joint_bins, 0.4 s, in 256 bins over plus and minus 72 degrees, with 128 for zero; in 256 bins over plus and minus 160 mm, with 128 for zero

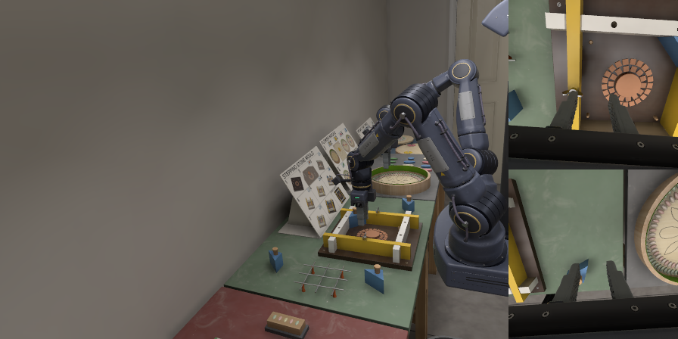R joints 30 10 22 106 -26 64 3, 392 -331 1017, 0 0 -100, -1 -100 0, 36. L joints -25 31 -2 110 -23 50 37, 403 79 949, 0 -1 -100, -4 -100 1, 42. Torso joints 524. Base. Camera 100 1275 1564, 49 -82 -30, -87 -48 -13

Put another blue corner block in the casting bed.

128 128 128 128 128 128 128 83 142 107 117 151 124 119 122 97 128 128 128 128
